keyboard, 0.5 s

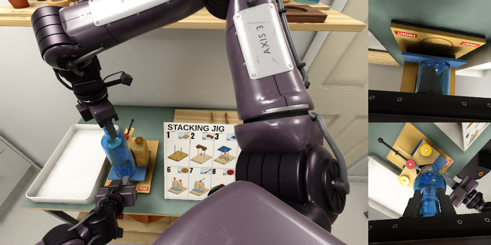R -218 375 327, 0 100 -1, 65 0 -76, 31. L -208 576 270, -5 58 81, -100 1 -7, 0. Base. Head -49 46. Camera 1513, 0 72 69, 100 0 0

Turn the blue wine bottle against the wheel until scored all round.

R> w1 q20 x14
